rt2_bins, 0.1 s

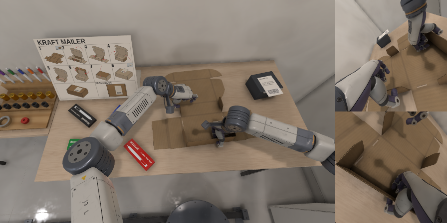R 466 -55 10, -50 -3 -87, 87 6 -50, 12, tips 17 25 106, 18 62 104, 6 44 71, -9 41 63, -21 40 57. L 635 78 65, 3 -10 -99, -28 96 -10, 31, tips 18 -16 108, 15 -81 110, 6 -43 74, -10 -40 66, -21 -39 60. Base. Camera 252 166 728, 47 -1 -88, -5 -100 -2

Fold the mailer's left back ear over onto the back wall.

0 128 128 128 128 128 128 217 128 128 128 128 128 128 128 128 128 128 128 128 128 128 128 128 119 126 128 128 128 170 128 129 128 128 128 128 128 128 128 128 128 128 128 128 128 128 128 128
